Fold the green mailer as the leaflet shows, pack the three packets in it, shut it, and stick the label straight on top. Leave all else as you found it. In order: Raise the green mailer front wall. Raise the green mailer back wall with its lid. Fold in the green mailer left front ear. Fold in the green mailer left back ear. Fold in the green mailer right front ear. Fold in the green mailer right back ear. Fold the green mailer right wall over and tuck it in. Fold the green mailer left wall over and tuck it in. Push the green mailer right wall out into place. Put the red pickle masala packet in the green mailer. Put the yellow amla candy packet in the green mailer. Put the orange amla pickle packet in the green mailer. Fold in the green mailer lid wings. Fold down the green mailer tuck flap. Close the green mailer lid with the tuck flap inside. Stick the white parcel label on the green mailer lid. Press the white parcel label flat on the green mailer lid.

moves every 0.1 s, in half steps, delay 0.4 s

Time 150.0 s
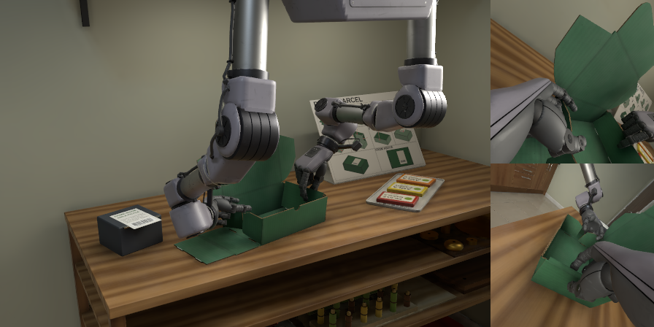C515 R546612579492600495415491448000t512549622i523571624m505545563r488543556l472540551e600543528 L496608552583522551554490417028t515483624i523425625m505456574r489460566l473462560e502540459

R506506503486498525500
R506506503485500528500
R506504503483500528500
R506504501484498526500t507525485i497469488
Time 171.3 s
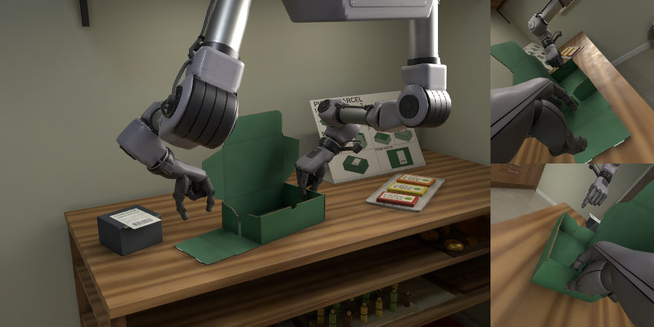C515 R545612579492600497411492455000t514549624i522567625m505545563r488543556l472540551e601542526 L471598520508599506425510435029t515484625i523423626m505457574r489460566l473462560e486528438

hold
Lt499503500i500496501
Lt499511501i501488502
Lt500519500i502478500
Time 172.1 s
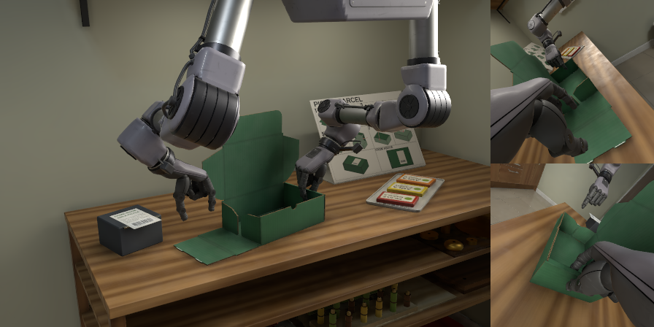C515 R545612579492600497411492455000t514549624i522567625m505545563r488543556l472540551e601542526 L472598521508599506425510435046t515494625i524410628m505457574r489460566l473462560e486528438

Lt500504499
hold
hold
hold
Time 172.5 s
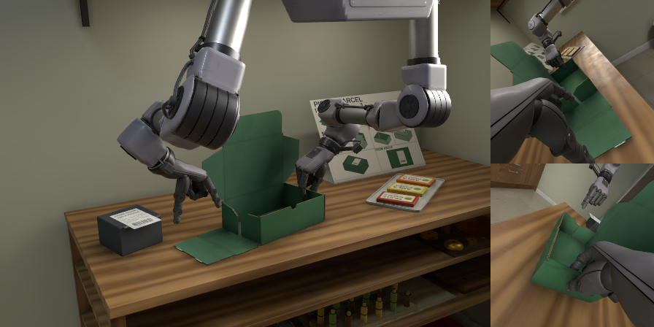C515 R545612579492600497411492455000t514549624i522567625m505545563r488543556l472540551e601542526 L472598521508599506425510435069t515510623i526396625m505457574r489460566l473462560e486528438

L498508500t500498500i500505501
L498514500t500495501i499509501
L498518500t500492501i499511501
L498516500t500491501i499510500
L498516498t500490500i499510495
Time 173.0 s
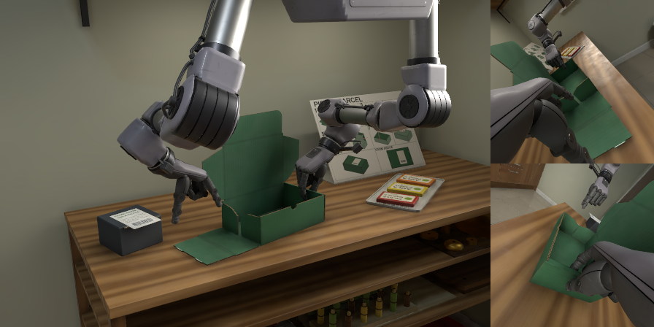C515 R545612579492600497411492455000t514549624i522567625m505545563r488543556l472540551e601542526 L472599520508599506425510435071t515512623i526395625m505457574r489460566l473462560e486528439

L498516498t499490496i499511490
L498518500t500489491i500510487
L498518500t500489487i500504493
L498516500i500504494
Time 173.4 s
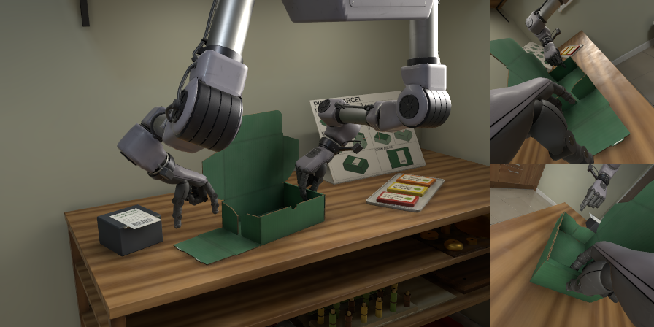C515 R545612579492600497411492455000t514549624i522567625m505545563r488543556l472540551e601542526 L471602520508599506425510435055t515503624i525409626m505457574r489460566l473462560e488530440

L496516498t500496493
L496516500t500499500i500501499
L498516500t500496500i500503499m500500499r500500499l500500499
L500516500t500499500i500499500m500500501r500501500l500500499
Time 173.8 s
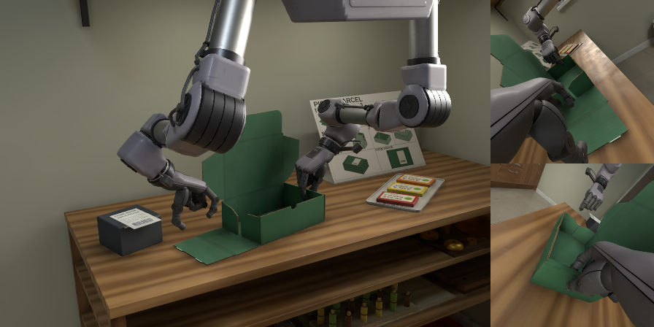C515 R545612579492600497411492455000t514549624i522568625m505545563r488543556l472540551e601542526 L471606520508599506425510435034t515488614i524421613m505457574r489460566l473462560e489531442

L498518498t500497499i500502499m500500499r500500499
L498522500t500500498i500499500m500500501r500500501l500500501
L498524500l500500501
L500524502i500499500
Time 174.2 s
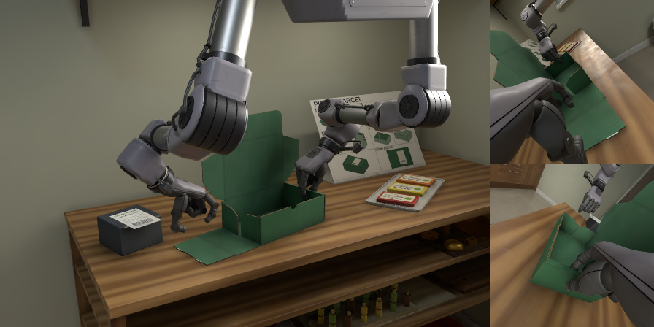C515 R545612579492600497411492455000t514549624i522568625m505545563r488543556l472540551e601542526 L471610520508599506425510435029t515484611i524424610m505456574r489460566l473462559e490532444

L500524500
L500526500
L498524500
L498526500
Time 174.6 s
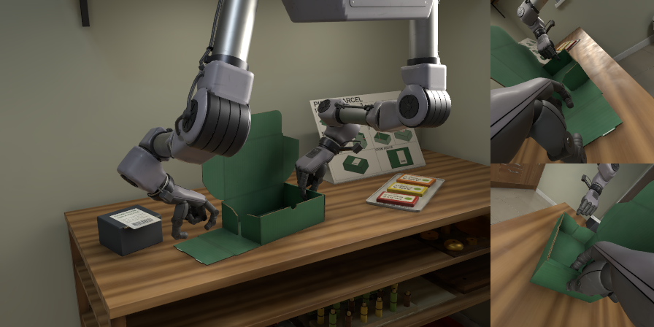C515 R545612579492600497411492455000t514549624i522568625m505545563r488543556l472540551e601542526 L470615520508599506425510435028t516484609i524423610m505457575r489460566l473462560e491534447

L500524500
L500514500
hold
hold
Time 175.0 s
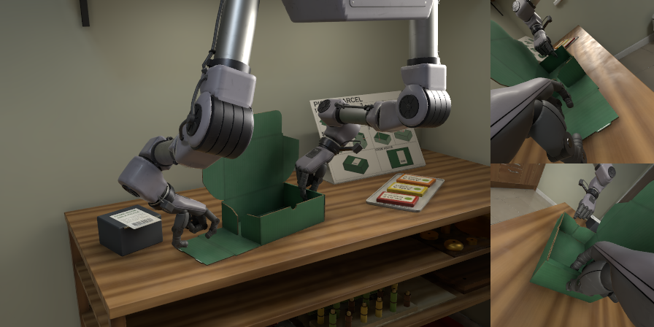C515 R545612579492600497411492455000t514549624i522567625m505545563r488543556l472540551e601542526 L470620520508599506425510435029t516484609i524423610m505457575r489460566l473462560e492536451

hold
L498508502
L498518502502502500500
L498520502
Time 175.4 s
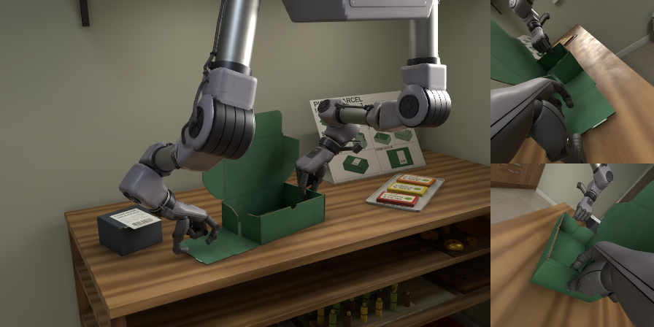C515 R545612579492600497411492455000t514549624i522567625m505545563r488543556l472540551e601542526 L470623520508599506425510435029t516484609i524423610m505457575r489460566l473462560e492537452

L498518502
L501510506
L507506507
L511504509
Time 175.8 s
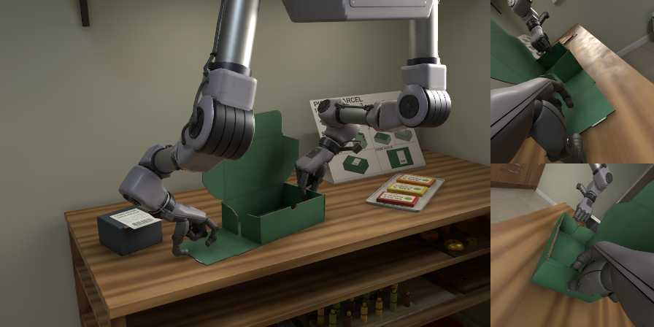C515 R545612579492600497411492455000t514549624i522568625m505545563r488543556l472540551e601542526 L470625520508599507424511436029t516484609i524423610m505457575r489460566l473462560e492537454

L513504511
L513504511t499501501
L513502511
L513498509
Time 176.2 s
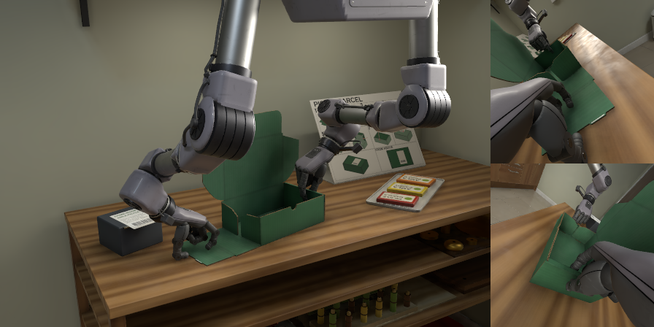C515 R545612579492600497411492455000t514549624i522567624m505545563r488543556l472540551e601542526 L470626521508599507424510436029t516484608i524423610m505457575r489460566l473462560e493538455

L511490507t499498500
L509484507
Rt503511496i499495499 L507478507t499496499
L511474507t499495498
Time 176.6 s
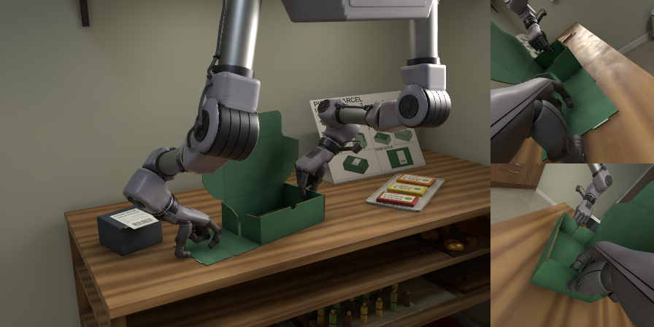C515 R545612579492600497411492455000t514548624i522567624m505545563r488543556l472540551e601542526 L472626522507600506424510436031t516486609i524423610m505457575r489460566l473462560e495539456

L515468509
Rt503512496 L519464514t500494497
L524462520t501494497
L531466525t501493497
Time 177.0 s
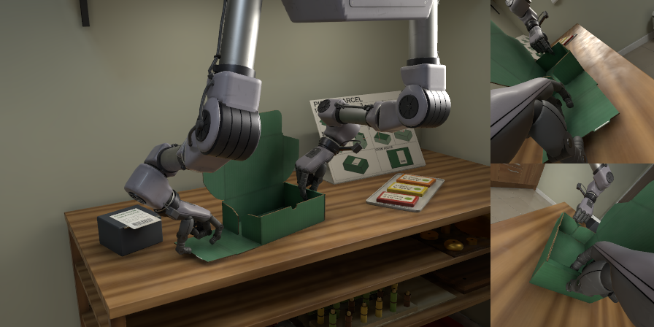C515 R545612580492600497411492455000t514548624i522567624m505545563r488543556l472540551e601542526 L473622523508599507424510436032t515487610i524423610m505457575r489460566l473462560e495538453

L535472527
Ri500497499 L528486519502500498500t500494498
hold
Ri500496499
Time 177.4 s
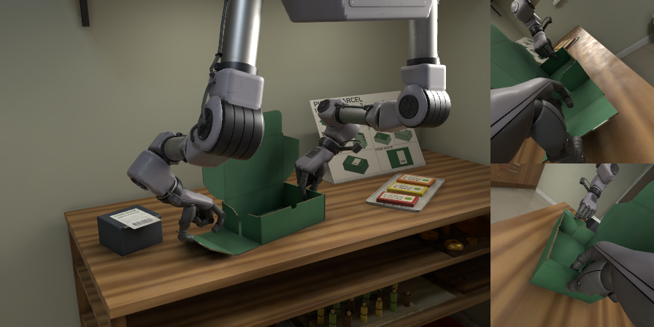C515 R545612579492600497411492455000t514547624i522566624m505545562r488543556l472540551e601542526 L475615525507600506424510436031t515486609i524423610m505457575r489460566l473462560e498537451

Lt500499500
Lt500501501
Rt504513495
hold
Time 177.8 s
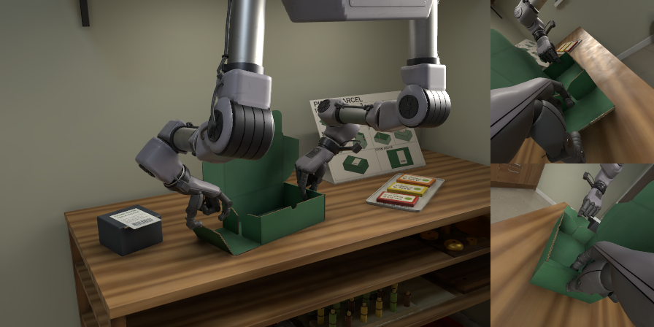C515 R545612580492600497411492455000t514548624i522566624m505545563r488543556l472540551e601542526 L478611528507600507424509436025t515480606i524423610m505457575r489460566l473462560e500537452

Lt500501501
hold
L493512491t500501501
L471518475
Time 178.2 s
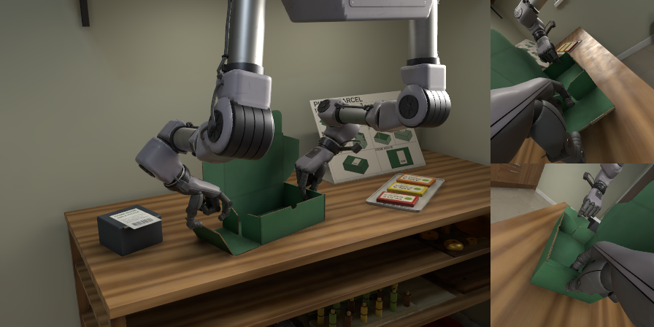C515 R545612580492600497411492455000t514548624i522566624m505545563r488543556l472540551e601542526 L478611528507600507424510436027t515482607i524423610m505457575r489460566l473462560e500537452

L461528468t500500501
L459536470
L476546484502500498500
L496554498502500498500
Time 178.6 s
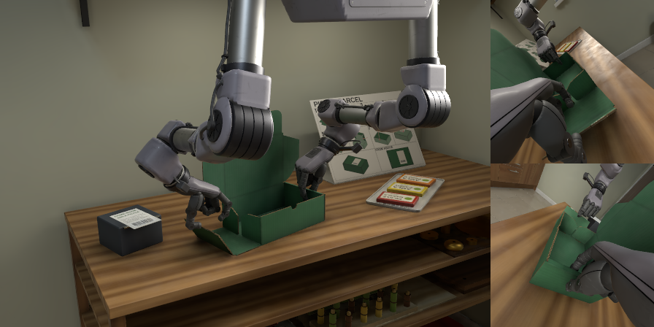C515 R545612580492600497411492455000t514548624i522567625m505545563r488543556l472540551e601542526 L477612526507599507424510436029t515484608i524423610m505457575r489460566l473462560e497537450

L515540513
L528516521
L530482523
L526456520
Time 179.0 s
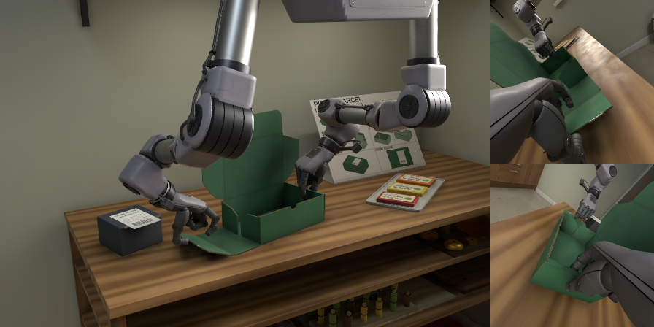C515 R545612580492600497411492455000t515548624i522567625m505545563r488543556l472540551e601542526 L470621522509599508424512436029t515484609i524423610m505457575r489460566l473462560e492537453

L522446516500500500500
L524444518502500498500
L526446522504500496500t500500499
L528450523
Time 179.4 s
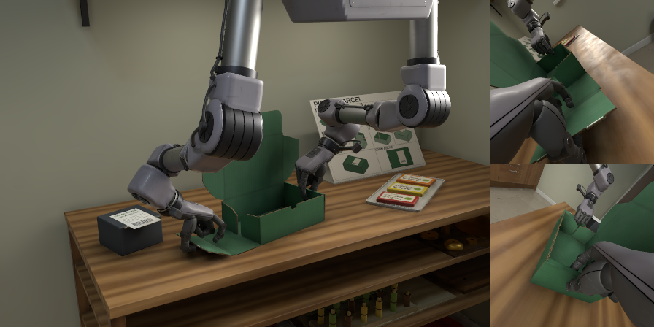C515 R545612580492600497411492455000t515548624i522567625m505545563r488543556l472540551e601542526 L476622526509599508424512436029t515484609i524423610m505457575r489460566l473462560e498539455

L533454525504500496500
L537456529503500494500
L539462530503500494500
L541466534505500493500t501500500
